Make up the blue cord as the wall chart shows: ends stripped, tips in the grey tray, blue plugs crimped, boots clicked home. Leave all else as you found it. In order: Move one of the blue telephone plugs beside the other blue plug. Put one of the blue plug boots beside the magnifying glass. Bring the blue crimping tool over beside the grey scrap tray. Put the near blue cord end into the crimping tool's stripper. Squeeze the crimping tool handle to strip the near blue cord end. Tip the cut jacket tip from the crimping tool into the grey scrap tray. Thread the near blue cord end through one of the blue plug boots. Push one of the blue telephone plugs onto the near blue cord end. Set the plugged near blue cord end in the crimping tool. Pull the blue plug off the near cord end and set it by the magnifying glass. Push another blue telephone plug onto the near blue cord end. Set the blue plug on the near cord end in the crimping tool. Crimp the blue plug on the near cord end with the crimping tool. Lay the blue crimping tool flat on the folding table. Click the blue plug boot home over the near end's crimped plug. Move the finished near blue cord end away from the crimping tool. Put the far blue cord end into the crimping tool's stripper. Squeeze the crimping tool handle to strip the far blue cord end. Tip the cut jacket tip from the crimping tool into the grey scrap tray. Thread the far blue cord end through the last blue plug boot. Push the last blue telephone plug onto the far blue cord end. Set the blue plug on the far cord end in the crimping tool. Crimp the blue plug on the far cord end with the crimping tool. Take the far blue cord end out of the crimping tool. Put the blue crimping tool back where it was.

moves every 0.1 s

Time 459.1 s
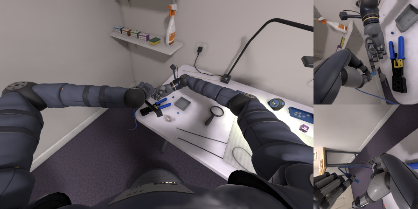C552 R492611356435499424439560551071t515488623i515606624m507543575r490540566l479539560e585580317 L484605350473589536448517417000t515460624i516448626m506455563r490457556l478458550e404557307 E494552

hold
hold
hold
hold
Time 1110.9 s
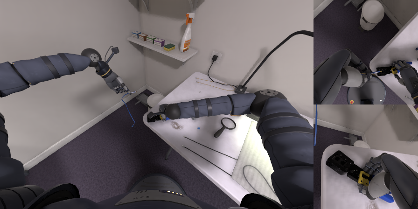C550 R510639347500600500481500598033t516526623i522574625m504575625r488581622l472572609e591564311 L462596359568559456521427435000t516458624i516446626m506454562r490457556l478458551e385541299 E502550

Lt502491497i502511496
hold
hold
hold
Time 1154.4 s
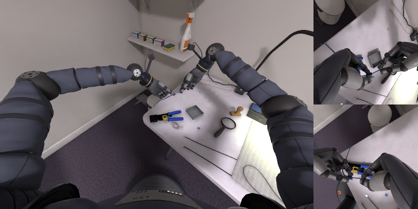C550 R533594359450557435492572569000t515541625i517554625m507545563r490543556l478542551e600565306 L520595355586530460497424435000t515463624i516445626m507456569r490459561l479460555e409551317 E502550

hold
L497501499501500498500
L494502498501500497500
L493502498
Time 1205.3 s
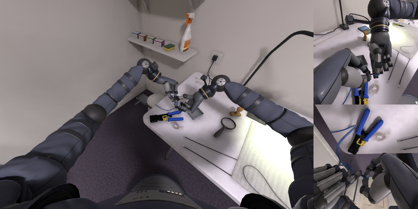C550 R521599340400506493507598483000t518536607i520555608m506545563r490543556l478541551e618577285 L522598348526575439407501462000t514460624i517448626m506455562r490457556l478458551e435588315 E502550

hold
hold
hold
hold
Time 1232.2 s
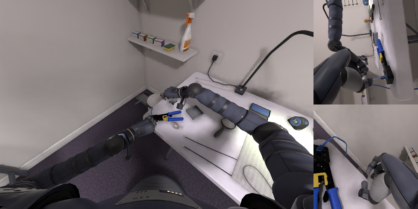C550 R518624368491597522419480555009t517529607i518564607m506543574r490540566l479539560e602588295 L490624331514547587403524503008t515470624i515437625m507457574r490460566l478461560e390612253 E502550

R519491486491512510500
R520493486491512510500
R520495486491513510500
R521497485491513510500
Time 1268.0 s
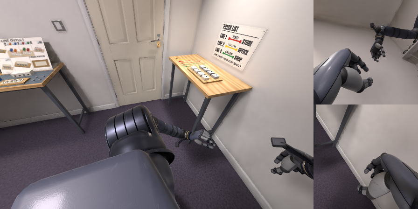C543 R613608286500600500575500566020t515522624i515572625m506544574r490540566l478539560e602574193 L579643323576500435500600500008t515470624i515437625m507457574r490460566l478461560e488615341 E572543

B500500433
R500500499500501500500 B500500429
B500500426
L500500499 B500500424
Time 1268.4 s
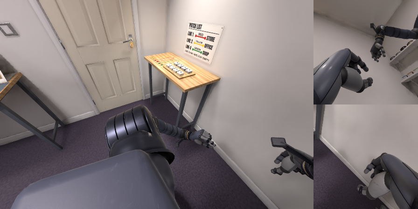C543 R613608286500600500575500566020t515522624i515572625m506544574r490540566l478539560e602575194 L579643323576500435500600500008t515470624i515437625m507457574r490460566l478461560e488615341 E572543

B500500421
B500500419
B500500417
B500500416
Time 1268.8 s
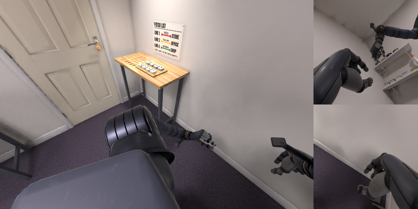C543 R613608286500600500575500566020t515522624i515572625m506544574r490540566l478539560e603575194 L579643322576500435500600500008t515470624i515437625m507457574r490460566l478461560e487615341 E572543

B500500415
B500500415
B500500415
B500500415
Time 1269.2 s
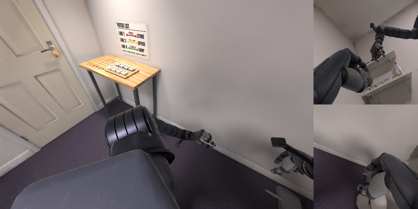C543 R613608286500600500575500566020t515522624i515572625m506544574r490540566l478539560e603575194 L579643322576500435500600500008t515470624i515437625m507457574r490460566l478461560e487615341 E572543

B500500416
B500500417
B500500419
B500500422
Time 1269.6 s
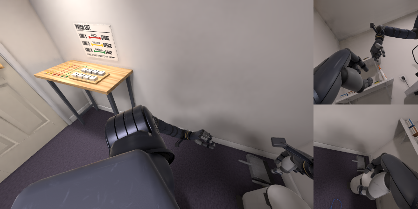C543 R613608286500600500575500566020t515522624i515572625m506544574r490540566l478539560e602575194 L579643322576500435500600500008t515470624i515437625m507457574r490460566l478461560e488615341 E572543

B500500425
B500500427
B500500430
B500500435
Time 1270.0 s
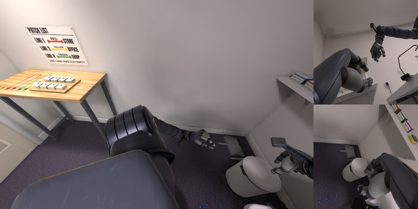C543 R613608286500600500575500566020t515522624i515572625m506544574r490540566l478539560e602575193 L579643322576500435500600500008t515470624i515437625m507457574r490460566l478461560e488615341 E572543

B500500439
B500500443
B500500448
B500500453
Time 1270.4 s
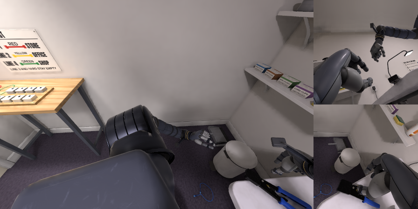C543 R613608286500600500575500566020t515522624i515572625m506544574r490540566l478539560e602575192 L579643322576500435500600500008t515470624i515437625m507457574r490460566l478461560e489615341 E572543

B500500458
R499500501 B500500463
L499500501 B500500469
B500500475
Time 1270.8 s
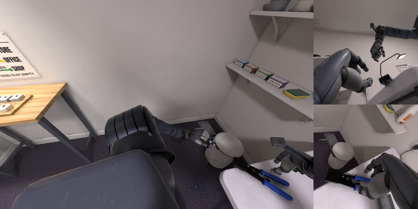C543 R613608286500600500575500566020t515522624i515572625m506544574r490540566l478539560e602575192 L579643323576500435500600500008t515470624i515437625m507457574r490460566l478461560e490615341 E572543

B500500481
R500499501500499500500 B500500487
B500500493
hold
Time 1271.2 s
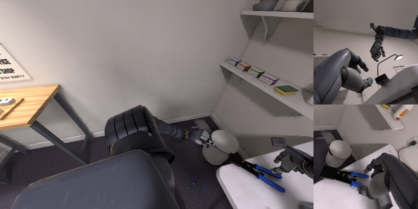C543 R613608287500600500575500566020t515522624i515572625m506544574r490540566l478539560e601574191 L579643323576500435500600500008t515470624i515437625m507457574r490460566l478461560e491615341 E572543

hold
hold
E494500
E475502
E444505
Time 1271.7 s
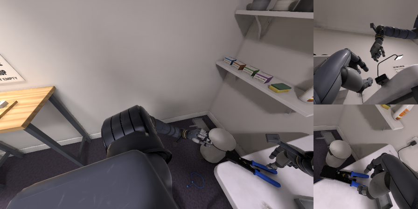C544 R610608293500600500571500570020t515522624i515572625m506544574r490540566l478539560e604574197 L574643327579500439500600500008t515470624i515437625m507457574r490460566l478461560e485615340 E568543

E410508
E381511
E363512
E357513
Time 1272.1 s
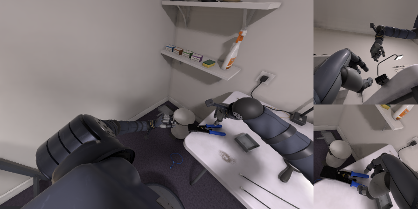C546 R567607339500600500528500596020t515522624i515572625m506544574r490540566l478539560e608574252 L519642352599500485500600500008t515470624i515437625m507457574r490460566l478461560e435615320 E539546

E364512
E384511
E414508
R501500500 E450505
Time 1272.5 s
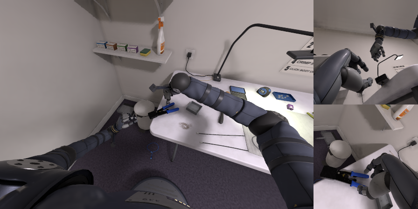C549 R514606359500600500483500599020t515522624i515572625m506544574r490540566l478539560e589573298 L465642349595500530500600500008t515470624i515437625m507457574r490460566l478461560e403614283 E513548

L501500500
hold
hold
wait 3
Li500499500
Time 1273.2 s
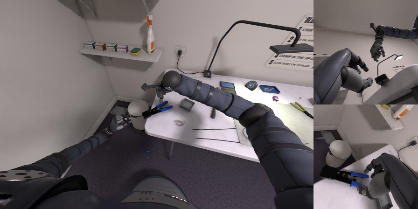C549 R504606360500600500475500597020t515522624i515572625m506544574r490540566l478539560e584573305 L456642346593500538500600500008t515470624i515437625m507457574r490460566l478461560e400614276 E509549

Lt500506501i500492502m499500505
Lt500519503i501481503m498494524
Lt500532501i503471501m498470544
Lt500534498i506471498m502447542
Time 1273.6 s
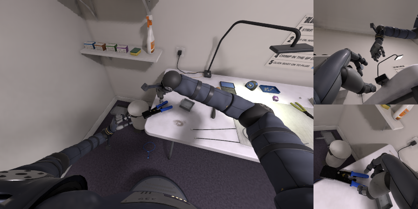C549 R504606360500600500475500597020t515522624i515572625m506544574r490540566l478539560e584573305 L456642346593500538500600500055t515495627i519411628m506440613r490460566l478461560e400614276 E509549

Lt500524496i504479496m502447523
Li503488497m500468505
Li502495499m500486500
hold
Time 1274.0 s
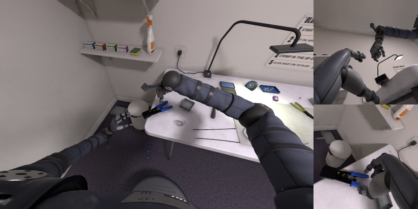C549 R504606360500600500475500597020t515522624i515572625m506544574r490540566l478539560e584573305 L456642346593500538500600500096t515512623i523394624m506395626r490460566l478461560e400614276 E509549

Li501500500
Rt500495501i500506501m500500504r500499502
Rt499485502i501516502m499504523r500499515l501498506
Rt500474500i501526500m497527543r499510540l501502528
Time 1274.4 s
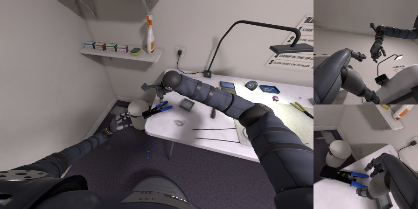C549 R504606360500600500475500597037t515512626i515584627m506545591r490538577l479537564e584573305 L456642346593500538500600500096t515513623i523396625m506394626r490460566l478461560e400614276 E509549

Rt500472497i505523498m497550542r497548552l497527546
Ri506516497m498555524r498562536l492556537
Rt500490498i504508498m501531506r499552511l493560511
Rm501516500r500523499l498533496
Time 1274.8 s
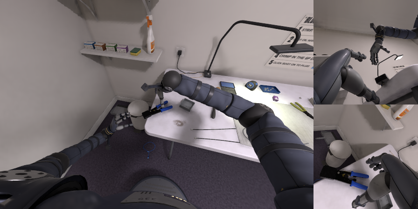C549 R504606360500600500475500597096t515488623i521605624m504601626r487602623l472596606e584573305 L456642346593500538500600500096t515513623i523396625m506394626r490460566l478461560e400614276 E509549

Rr500509498l500514494
Rl500506497
Rr500502500 L504500501t500495502i500505501m500505500
L521499505500498500500t500488502i500512501m500512500
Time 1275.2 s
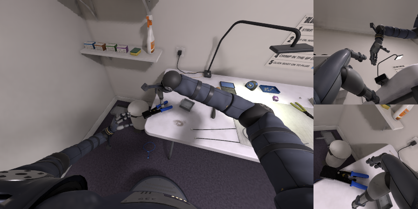C549 R504606360500600500475500597096t515488623i521606624m504606626r487607621l472604602e584573305 L458642346593500538500600500096t515510624i523401626m506397626r490460566l478461560e400614276 E509549

L537498508500496500500t500489501
L537499510t500488500i500506498m500511499
L529500511t500490500i501507499m500511500
L522500510t500489500i500510500m500512500
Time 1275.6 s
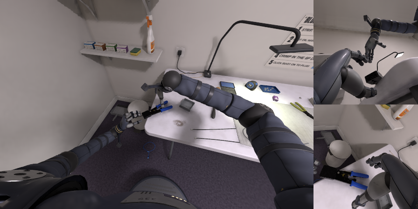C549 R504606360500600500475500597096t515487623i521606624m504606626r487607622l472604602e584573305 L472641351591500541500600500066t515494625i524413625m506413626r490460566l478461560e406617278 E509549

R499500500 L518500508t500488500i500512500m500512500
L514499506t500490500i500511500m500510500
L510500504t500492500i500505500m500505500
L506500503t500498500i500503500m500503500
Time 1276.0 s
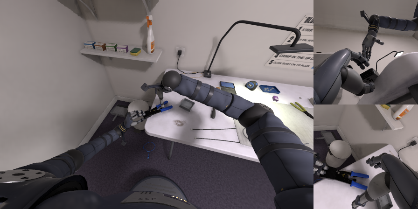C549 R504606360500600500475500597096t515487623i521606624m504606626r487607622l472604602e584573305 L478641353591500541500600500043t515482625i524424626m506424626r490460566l478461560e410618280 E509549

L504500502t500502500
Lt500497499i500504499m500504499r500500499l501500499
Lt500500499i500501500m500501500r500500501l501500500
Lt500495500i500502500m500502500r500500499l500500499
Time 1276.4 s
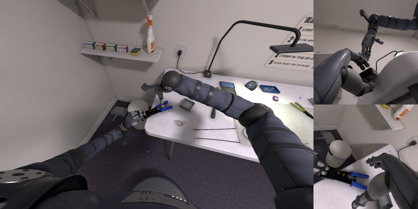C549 R504606360500600500475500597096t515487623i521606624m504606626r487607622l472604602e584573305 L479641354591500541500600500040t515481624i524426625m506427625r490460566l479461560e411618281 E509549

Lt500499500i500499500m500499500r500500501l500499500
Lt500497500i500505500m500505500
Lt500496500
Lm500505500
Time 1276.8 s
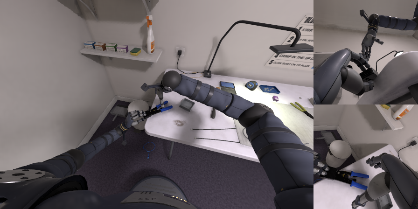C549 R504606360500600500475500597096t515487623i521606624m504606626r487607622l472604602e584573305 L479641354591500541500600500031t515477624i524431625m506431625r490460566l479460559e411618281 E509549

Lt500496500i500505500m500505500l500501500
Lt500496500i500505500m500505500
Lt500496500i500505500m500505500
Lt500496500i500505500m500505500
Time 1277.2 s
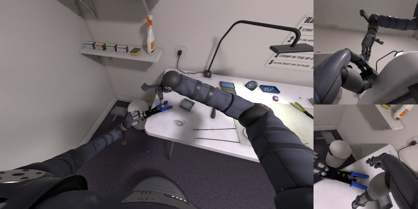C549 R504606360500600500475500597096t515487623i521606624m504606626r487607622l472604602e584573305 L479641354591500541500600500021t515473624i524437625m506437625r490460566l479461560e411618281 E509549

Lt500496500i500505500m500505500
Lt500496500i500505500m500500499
Lt500501500i500501500m500501500
Lt501489497i499506498m500507498r500500498l500499499
Lt502477492i498512495m499512495r500500497l501500497
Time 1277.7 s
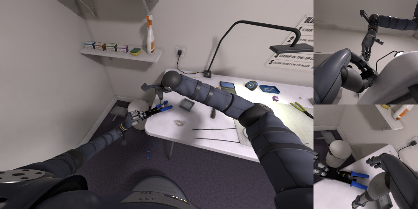C549 R504606360500600500475500597096t515487623i521606624m504606626r487607622l472604602e584573305 L479641354591500541500600500016t515470624i524440626m507440626r490460566l478461559e411618281 E509549

Lt503470488i497515494m499515493r500500497l501499497
Lr500500497
Lt503471488i498515494m499515493r500500497l501500498
Lr500500497l500500498
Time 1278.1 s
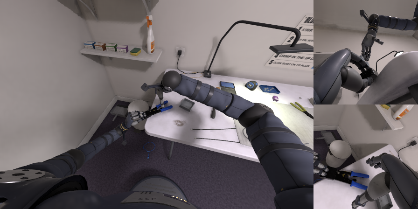C549 R504606360500600500475500597096t515487623i521606624m504606626r487607622l472604602e584573305 L479641354591500541500600500013t515468624i524441625m507440625r490460562l479460555e411618281 E509549

Lr500500497l500500498
hold
Lr500499497l500499498
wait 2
L500498500502500502500t504471488r500499498l500499498
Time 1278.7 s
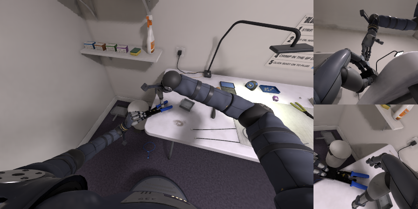C549 R504606360500600500475500597096t515487623i521606624m504606626r487607622l472604602e584573305 L479641354591500541500600500013t515469624i525441625m506440625r490459558l479459552e411618281 E509549

L500496500505500505500
L500494500508500507500
L500493500510501508500r499498499
L500493500512501508500
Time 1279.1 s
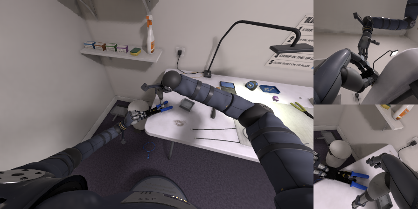C549 R504606360500600500475500597096t515487623i521606624m504606626r487607622l472604602e584573305 L479639354591505541490599511013t517469624i525441625m506442625r490458556l478458551e408616282 E509549

L500493499514501509500
L499494499514501509500
L499494500514502509500
L500494500514502509500
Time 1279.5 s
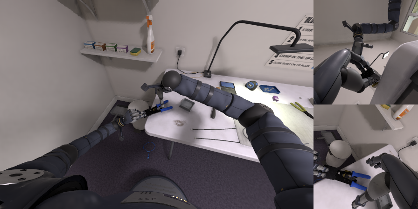C549 R504606360500600500475500597096t515487623i521606624m504606626r487607622l472604602e584573305 L479637353591509540478592531013t517469624i525441625m506442625r490457555l478458551e405613284 E509549

L500494500515502509500
L500495499515502509500t501470487m499513493
L499495500515502509500
L499496500515502509500
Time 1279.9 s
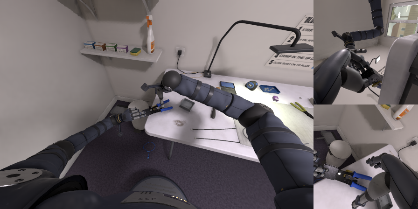C549 R504606360500600500475500597096t515487623i521606624m504606626r487607622l472604602e584573305 L479635353591512540467579551013t517469624i525441625m506442625r490457555l478458551e402609287 E509549

L499496499516502509500
L500496499516503509500
L500497500516503509500
L500497500516502508500
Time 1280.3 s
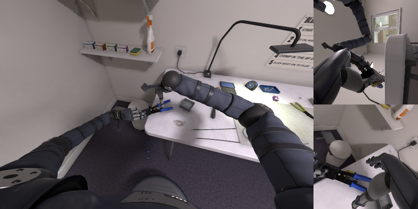C549 R504606360500600500475500597096t515487623i521606624m504606626r487607622l472604602e584573305 L478634353591514540460560569013t517469624i525441625m506442625r490457555l478458551e399605289 E509549

L500497500515502508500
L499497500515503509500
L499497500516503509500
L500498500516503508500t500470487m499513494
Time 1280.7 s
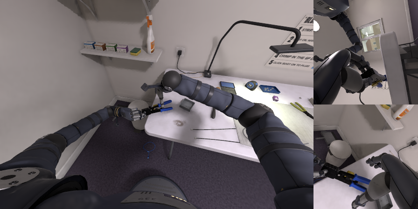C549 R504606360500600500475500597096t515487623i521606624m504606626r487607622l472604602e584573305 L478633353590516540457536583013t517469624i525441625m506442625r490457555l478458551e396601290 E509549

L500498500516503508500
L500498500516503508500
L499498499515503507500
L499499499509502504500
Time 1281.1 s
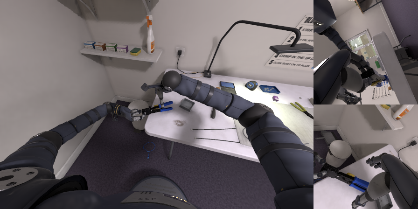C549 R504606360500600500475500597096t515487623i521606624m504606626r487607622l472604602e584573305 L478633353590517540458511590013t516469624i525441625m506442625r490457555l478458551e393598291 E509549

hold
hold
L501499500500499500500
hold
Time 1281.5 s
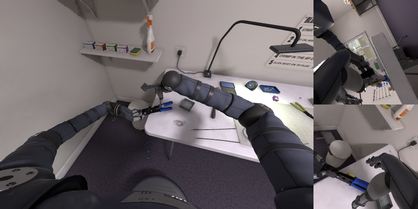C549 R504606360500600500475500597096t515487623i521606624m504606626r487607622l472604602e584573305 L478632353590517540458508591013t516469624i525441625m506441625r490457555l478458551e393598291 E509549

hold
L499500500507501503500
L499500500514503507500
L500499500516503508500
